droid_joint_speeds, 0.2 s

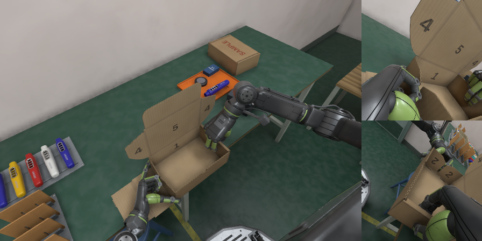R joints 43 30 -47 99 79 -81 -49, 419 -66 796, 2 0 -100, -13 99 0, 7, tips 16 35 123, 22 57 124, 5 57 123, -10 44 55, -22 42 50. L joints -13 15 9 104 93 -54 -2, 400 151 786, 8 -96 -26, -99 -6 -9, 96, tips 14 29 115, 20 -35 72, -4 -146 110, -10 -40 66, -21 -38 58. Torso joints 358. Base. Camera 117 237 1445, 56 -30 -77, -50 -87 -3

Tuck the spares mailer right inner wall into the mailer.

[0.00, 0.00, 0.00, 0.00, 0.00, 0.00, 0.00, 1.00, 0.000, 0.000, 0.000, 0.000, 0.000, 0.000, 0.000, 0.000, 0.000, 0.000, 0.000, 0.000, 0.000, 0.000, 0.000, 0.00, 0.00, 0.00, 0.00, 0.00, 0.00, 0.00, 0.00, 0.000, 0.000, 0.000, 0.000, 0.000, 0.000, 0.000, 0.000, 0.000, 0.000, 0.000, 0.000, 0.000, 0.000, 0.000, 0.000, 0.000, 0.000, 0.00]
